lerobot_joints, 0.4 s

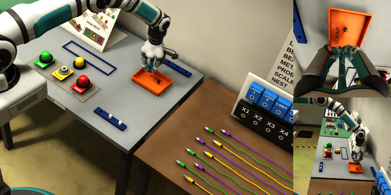R joints 8 75 56 0 49 -145, 739 -90 67, 0 0 -100, -73 68 0, 7, tips 0 -12 146, 12 -4 148, 7 10 146, -6 9 148, -10 -3 147. Torso joints 881. Base. Camera -356 -773 1214, 59 36 -72, 63 -77 13
{"j1.pos": 7.7, "j2.pos": 74.8, "j3.pos": 55.9, "j4.pos": 0.2, "j5.pos": 49.3, "j6.pos": -144.6, "grip.pos": 5, "thumb_x.pos": 0.0, "thumb_y.pos": -12.3, "thumb_z.pos": 146.2, "index_x.pos": 11.8, "index_y.pos": -3.7, "index_z.pos": 147.5, "middle_x.pos": 7.1, "middle_y.pos": 9.5, "middle_z.pos": 146.2, "ring_x.pos": -6.4, "ring_y.pos": 8.7, "ring_z.pos": 147.6, "little_x.pos": -10.5, "little_y.pos": -3.3, "little_z.pos": 147.1, "t1.pos": 881.5, "forward.pos": 0.0, "left.pos": 0.0, "turn_left.pos": 0.0}

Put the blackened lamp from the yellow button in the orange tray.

{"j1.pos": 7.6, "j2.pos": 79.6, "j3.pos": 52.1, "j4.pos": 0.2, "j5.pos": 48.3, "j6.pos": -144.6, "grip.pos": 0, "thumb_x.pos": 0.0, "thumb_y.pos": -4.1, "thumb_z.pos": 141.8, "index_x.pos": -2.6, "index_y.pos": 1.2, "index_z.pos": 139.4, "middle_x.pos": -0.5, "middle_y.pos": 0.2, "middle_z.pos": 139.6, "ring_x.pos": 3.0, "ring_y.pos": -3.6, "ring_z.pos": 138.6, "little_x.pos": 3.3, "little_y.pos": 1.4, "little_z.pos": 139.1, "t1.pos": 881.6, "forward.pos": 0.0, "left.pos": 0.0, "turn_left.pos": 0.0}
